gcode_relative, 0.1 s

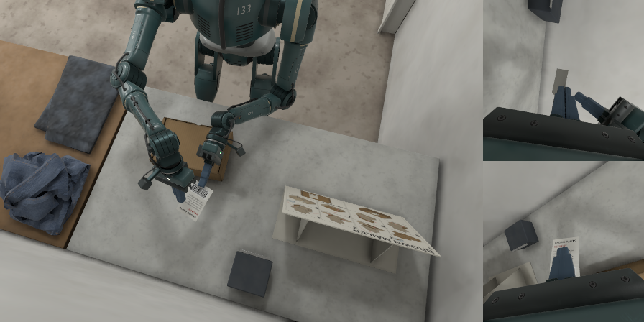R 658 -18 1014, 43 15 -89, -24 -93 -27, 0. L 593 25 974, 98 -10 -17, 17 -4 98, 0. Base. Camera 827 216 1951, -32 -8 -94, -20 98 -2

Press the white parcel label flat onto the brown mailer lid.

T1 G91 G1 X0.0 Y0.0 Z0.0 A0.0 B0.0 C0.0 S0.3
T2 G91 G1 X0.0 Y0.0 Z0.0 A0.0 B0.0 C0.0 S0.4
M100 (base) -8.5 -10.4 0.8
